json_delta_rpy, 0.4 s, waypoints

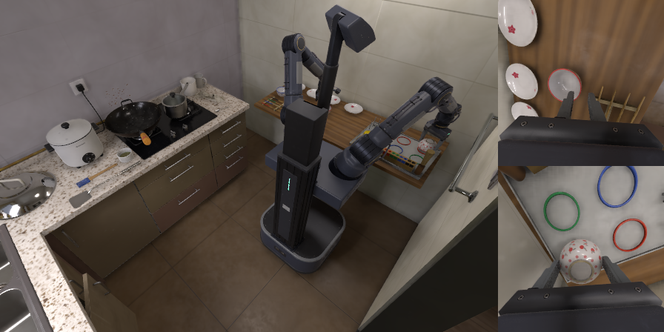R 525 -383 806, 0 0 -100, 36 93 0, 81. L 438 237 831, 22 3 -97, -97 -8 -23, 26. Base. Camera -914 -439 1782, 49 50 -72, 69 -73 -3

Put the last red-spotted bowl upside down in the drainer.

{"right": {"position": {"x": 0.3, "y": 0.9, "z": -18.5}, "rotation": {"roll": 0.2, "pitch": -0.3, "yaw": -0.2}, "grip": 0.67}, "left": {"position": {"x": 7.8, "y": 1.2, "z": -32.6}, "rotation": {"roll": -0.1, "pitch": 0.0, "yaw": 0.0}}, "base": {"forward": -0.1, "left": 0.1, "turn_left": 0.0}}
